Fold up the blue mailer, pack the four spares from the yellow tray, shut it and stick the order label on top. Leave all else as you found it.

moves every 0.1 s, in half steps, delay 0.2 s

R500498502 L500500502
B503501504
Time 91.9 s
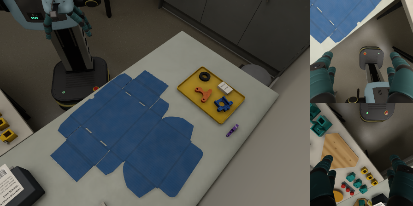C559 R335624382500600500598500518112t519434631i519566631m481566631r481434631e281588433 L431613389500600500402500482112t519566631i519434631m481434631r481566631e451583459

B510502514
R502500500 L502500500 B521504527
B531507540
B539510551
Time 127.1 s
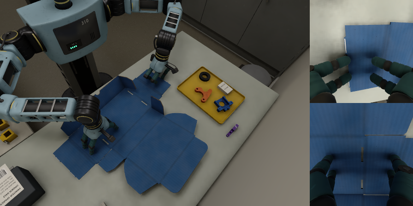C559 R457679319500600500438500421112t519435631i519567631m481566631r481435631e381631326 L510682393487598483439479423035t519524609i519474611m481474611r481524609e527637476

Rr500505502 L488468486i500504497m500504497
L485466481m500505497
L481464477i500505497
Rt500501501 L478464472i500505497m500505496e498480473
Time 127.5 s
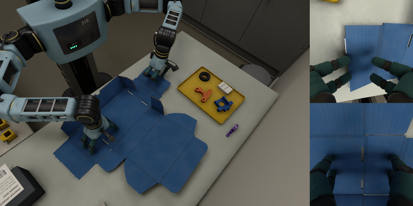C559 R457679319500600500438500421112t519435631i519567631m481566631r481435631e381631326 L509677392487598483439479423035t519524609i519474611m481474611r481524609e527636475

Ri500492502 L473468467i500505497m500505496e497478469
Rm500489504r500504502 L471474463i500505497m500505497
L470480461
Rr500504501 L480486474
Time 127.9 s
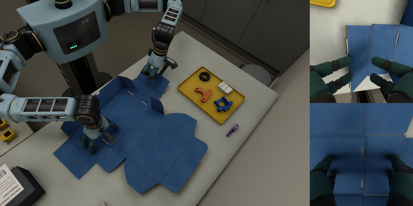C559 R457679319501600500438500421112t518434631i519566631m481566631r481435631e380631326 L507670389487598484439479423032t519524609i519476608m481476608r481524609e527633472

L500494498497500504500i500502501m500502501
L520504526495500505500i500501502m500501502
Rm500490503 L537514544493500507500i500500503m500500502
Rt501503502i500494502r500505502 L544532554491500509500i500498502m500498502
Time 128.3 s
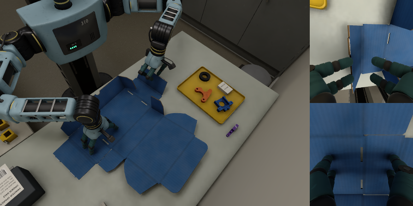C559 R456679319500600499438500421112t518433631i519565631m481565631r481434631e381631326 L505668386486598483439478424030t519524609i519479607m481479607r481524609e526631468

Rm500491503 L540558551486500512500i500497502m500497502
L530562539486500510500i500497501
Ri500495502 L519546523491500507500
Lm500499500
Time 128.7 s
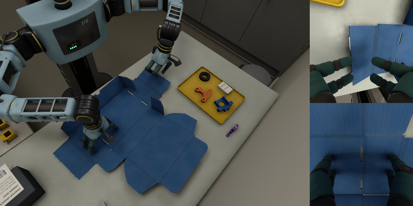C559 R456679319500600499438500421112t519433631i519565631m481565631r481434631e381631326 L511674394481596477441470425031t519524609i519477609m481477609r481524609e527635479

Rt501504501m500492503
Rr500505502
Ri500495502
hold
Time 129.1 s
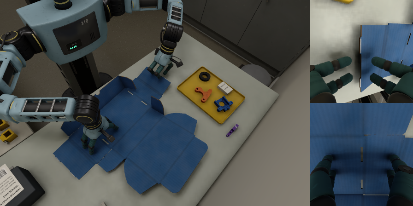C559 R457679319501600499438500421112t519433632i519566631m481565631r481434631e381632326 L513678396479594474441467426033t519524609i519476609m481476609r481524609e526638485

L494476497t500510508i500489509m500489509r500511509
L487434494502500498500t500518519i500476522m500476522r500524522
L466402486507500495500t500520520
Rt500503500r500504502 L439388478514500490500
L411400472518500487500t500508505i500494504e496434410
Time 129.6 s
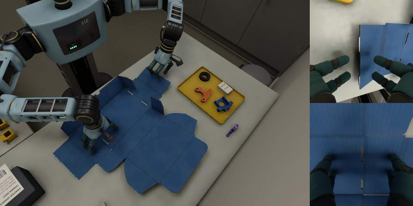C559 R457679319501600500438500421112t519434631i519566631m481566631r481434631e381632326 L512674396480595475441467426050t519533618i519467618m481467618r481533618e526637485

L388420466521500483500i500498501m500498501
Rt500503501i500494503 L372450465523500481500
L364478464523500481500
L358500463523500483500
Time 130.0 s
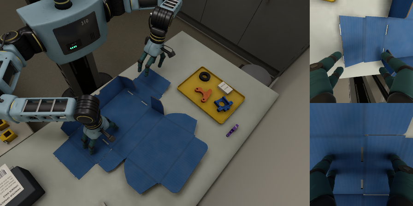C559 R457679319500600500438500421112t519434630i519566631m481566631r481434631e381631326 L500658393486597482439477424080t519548631i519452631m481452631r481548631e526628472

Rt500503502 L356512463521500483500
L379524471516500486500
Rt500503502 L422538481
Ri500495502 L465552490
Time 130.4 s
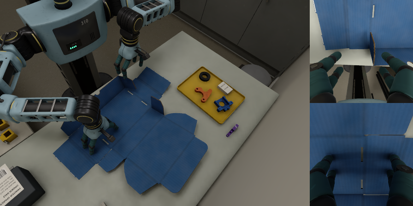C559 R457679319500600499438500421112t519434631i519566632m481566631r481434631e381631326 L478656387496600495438494422081t519549631i519452631m481452631r481548631e520619452

Ri500495501m500493502 L491560494
L506554491
L517540484
L526528478
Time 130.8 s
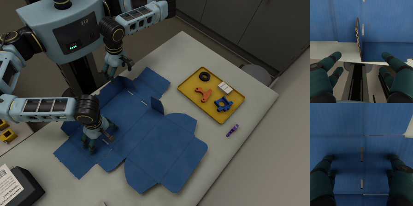C559 R457679319500600499438500421112t518434631i519566632m481565631r481434631e381631326 L469663385500600500438500422081t519549631i519452631m481452631r481548631e516620443

L532520475
L530532476
L521554483500500500500
Rm500493503 L512568490
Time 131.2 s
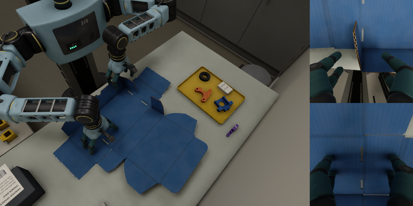C559 R457679319501600500438500421112t518434631i519566631m481565631r481434631e381631326 L472668382499600500438499422081t519549631i519452631m481452631r481548631e517623443

Ri500496502 L505568495r500501500e504522499
L502552498
Rm500493503 L500532500
Rt501504501
